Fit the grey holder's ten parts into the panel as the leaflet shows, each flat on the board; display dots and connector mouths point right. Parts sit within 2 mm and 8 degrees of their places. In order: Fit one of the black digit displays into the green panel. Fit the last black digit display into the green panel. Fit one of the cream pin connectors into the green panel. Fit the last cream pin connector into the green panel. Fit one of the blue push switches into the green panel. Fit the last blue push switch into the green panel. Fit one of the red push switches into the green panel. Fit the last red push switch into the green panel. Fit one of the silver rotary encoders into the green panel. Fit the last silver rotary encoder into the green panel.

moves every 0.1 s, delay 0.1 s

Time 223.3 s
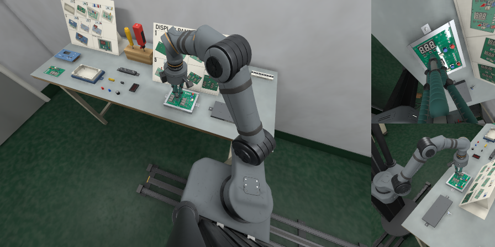C562 R488645371500600500509500600014e524556327

R512487499510500505500
R523483498519500509516
R537482496526500510500
R547485495529500509500
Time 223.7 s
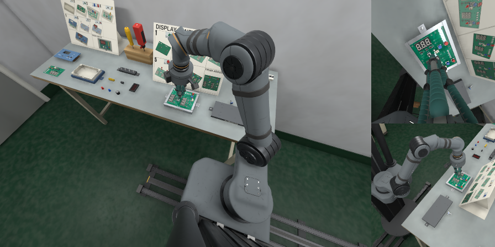C562 R495639371492597521510480597015e542545311

R553489495522499505500
R557493495512499499500
R561498498505501494500
R562501499501501492500
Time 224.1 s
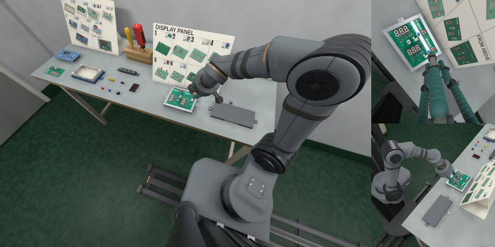C562 R519635369488587548510453588030e562539294

R563504500494501491500
R561507501487501491500
R550509503479501493500
R537509503472500495500
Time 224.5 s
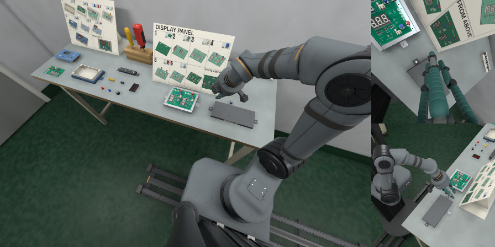C562 R546637369499593537505463593030e568540296

R528509503468499497500
R523511504466499499500
R522513504465500500500
R519517504468500501500
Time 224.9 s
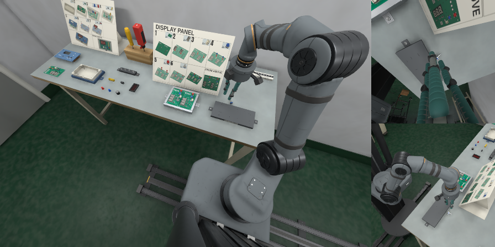C562 R559640370500599490503510599030e566552326

R516521503473500501500
R511521501483500500500
R505517500493500499500
R501510499
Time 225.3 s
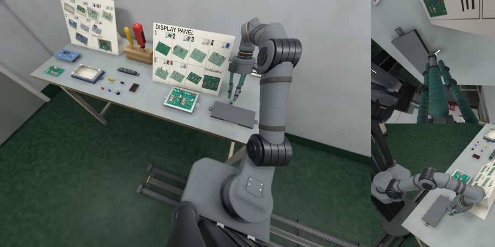C562 R565648370498590457503543590030e566568345

R500505500
hold
R499501501
hold
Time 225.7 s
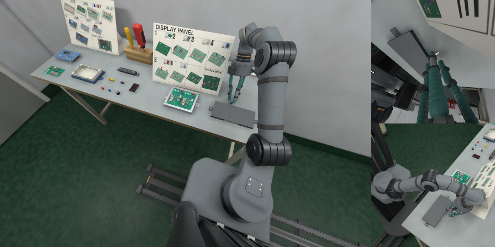C562 R565650371499590457503543590030e565569345

hold
R500500500
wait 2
R499501499500499500492
R498502498
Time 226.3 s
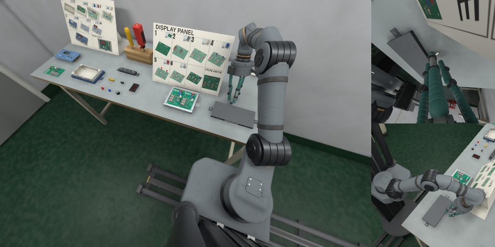C562 R565650371499590457503543590030e565568345

R498503497500499500500
R499504497500498500500
R499504498
R499504498
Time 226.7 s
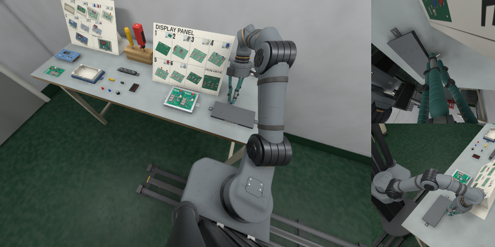C562 R564652370500590457500543590022e565568345

R500503499
hold
R500501499
R500501499500500500490
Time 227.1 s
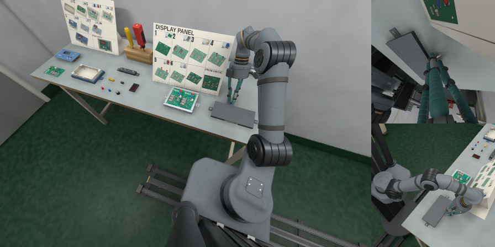C562 R564653369500590457500543590022e565568345

hold
hold
hold
hold
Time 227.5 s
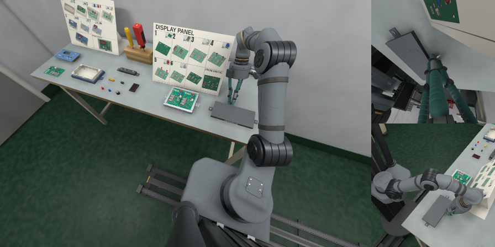C562 R564653369500590457500543590016e565568345

hold
R500500500500500500506
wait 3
R500498500
R500497500
R500495500
R500493500
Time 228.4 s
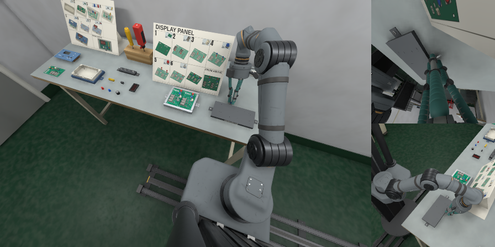C562 R564652369500590457500543590016e565567344

R499491500
R499489498501503500500
R496485495504515498500
R493483491507527496500
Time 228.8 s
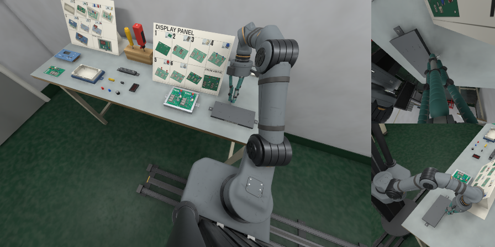C562 R564648368499591459505541591016e566563341

R491486487508536496500
R490491486507540498500e518475461
R489494486506542500500
R489496486505542502500
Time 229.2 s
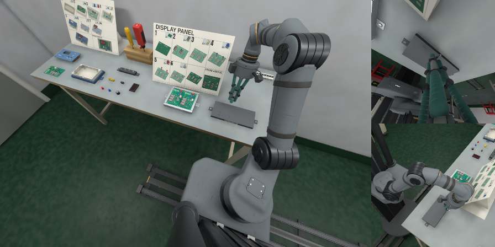C562 R560643363486595474555530578016e572552324

R489498486503543504500
R489500486501543505500
R489503486499542507500
R489505486498540509500
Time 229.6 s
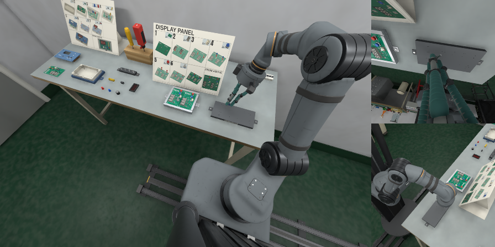C562 R555643357469595493590531531016e577544308

R491507488497534509500
R493509490497526508500
R495510494498515505500
R498508497
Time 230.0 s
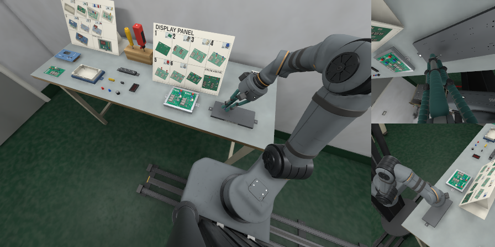C562 R551646352458591507590542487016e579542302

R499505499
hold
hold
R500500500
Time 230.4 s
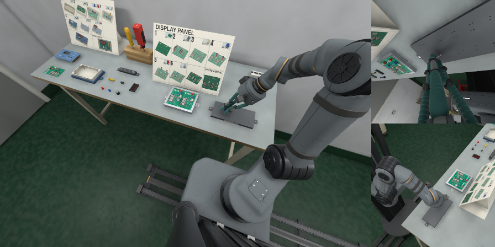C562 R550648352458590507589543485016e579542302

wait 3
R500501500
R500502500
R500503500
hold
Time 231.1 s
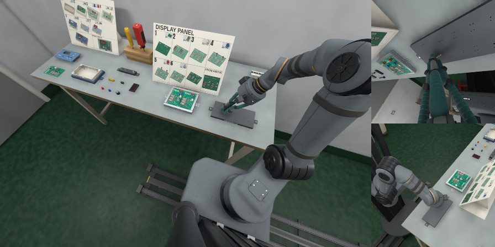C562 R550649352458590507589543485016e579543303

R500502499
R500502499
R500502500
hold
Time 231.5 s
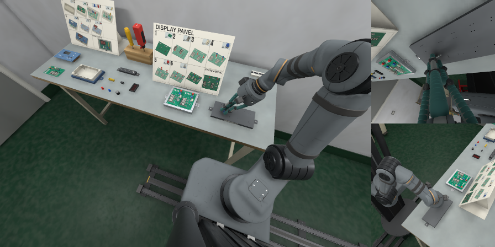C562 R550650352457590507589543485016e579543303

R500501500
R500501500
R500502500
R500500500
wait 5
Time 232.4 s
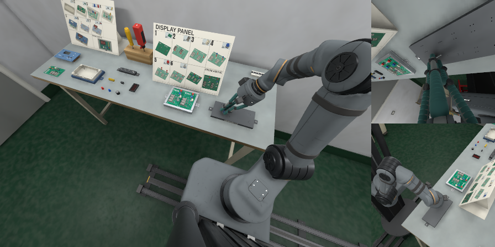C562 R550650352458590507589543485016e579543303

R500500500500500500510
R500500500500500500505
hold
hold
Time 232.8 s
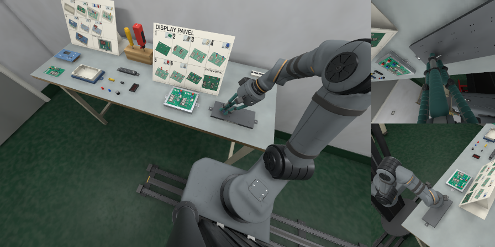C562 R550650352458590507589543485021e579543303

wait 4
R501498500
R501497500500500502509
R503496498501500509500
R506496497502500517500
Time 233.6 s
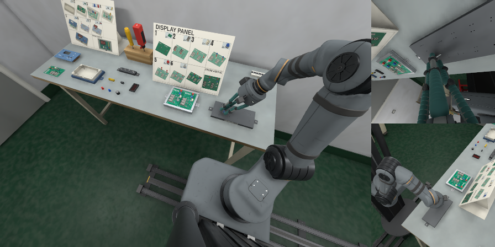C562 R551649351453588507587548486026e582543303

R508497498504500524500
R508498499505500526500
R507500499504501523500
R505500499503501518500
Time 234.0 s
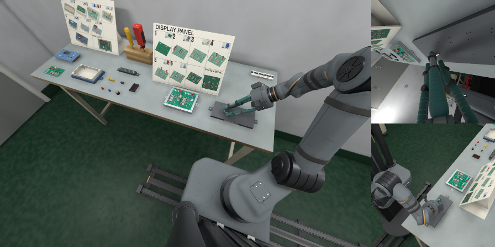C562 R554648350426566512565575489030e597552309

R503500500502501510500
hold
hold
hold
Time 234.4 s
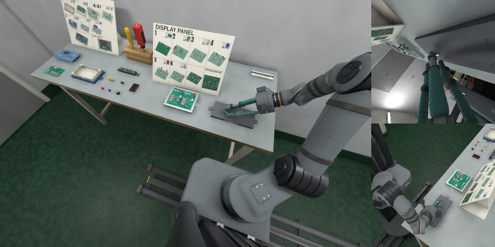C562 R555648350420559514558581490030e602555311

hold
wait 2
R499501501500499500493
R498502502500498500500
R497503502
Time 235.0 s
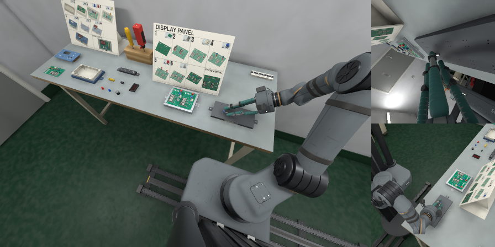C562 R554648351420559513558581491024e601556312

R496504501500499500500
R496504501
R496503501
R497502501
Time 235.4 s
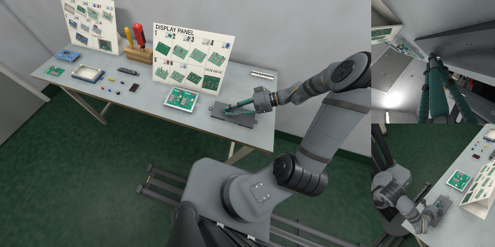C562 R553650351420559512558581491023e600557313

R498501500
hold
hold
R500500500500500500489
hold
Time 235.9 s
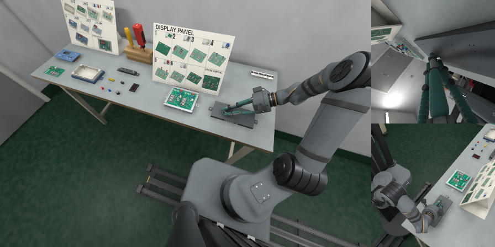C562 R552650351420559512558581491023e600557314

hold
hold
hold
hold
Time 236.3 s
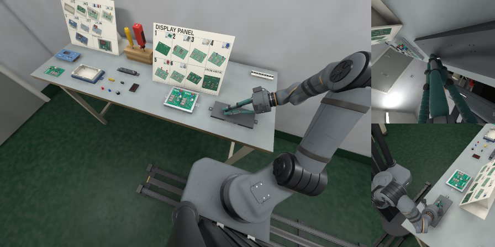C562 R552650351420559512558581491016e600557314

R500500500500500500506
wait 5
R500499500
R500497500
R500495500
R500493500
R499493500499500499500
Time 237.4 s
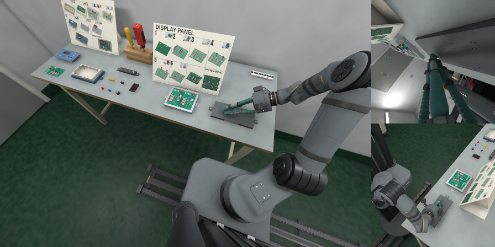C562 R552648351420559512558581491016e600555312

R497494500498500495500
R492493500495501482500
R487492500491503469500e445462474
R485493500490505463500e434466476
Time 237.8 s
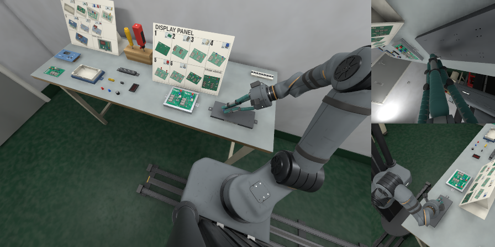C562 R549645351437577508576563484016e586545306

R485496502491505463500e433478484
R486498502492505463500e437489495
R486499501493505462500
R485500502494506461500
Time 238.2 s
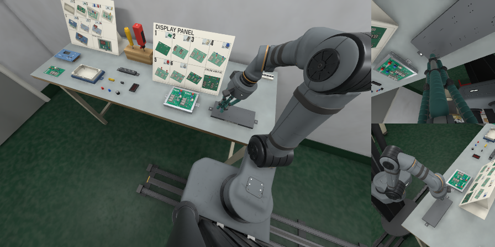C562 R543644351487599499595512472016e560539302

R484503503494507458500
R483506503495507456500
R483509503497505459500
R486511501499503467500
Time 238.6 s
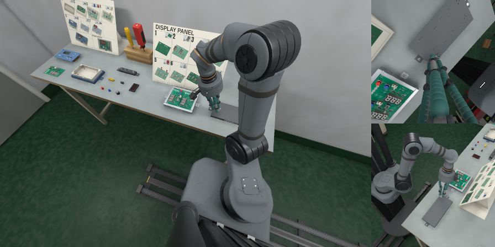C562 R536646352546588489581454465016e528546319

R492512500500502480500
R497510500500501492500
R500507499
hold
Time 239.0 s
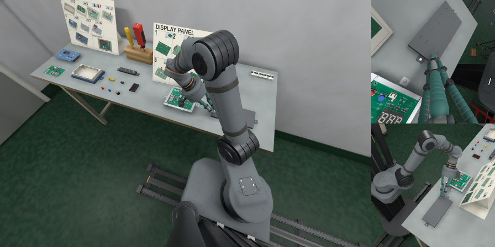C562 R534650352561578488571439463016e514553325

R500502500
hold
R500500500
hold
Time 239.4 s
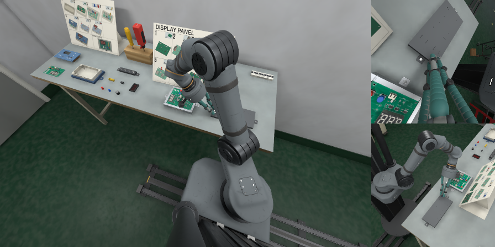C562 R534650352561579488571440463016e515553325

hold
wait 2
R500501500
R500502500
R500503500
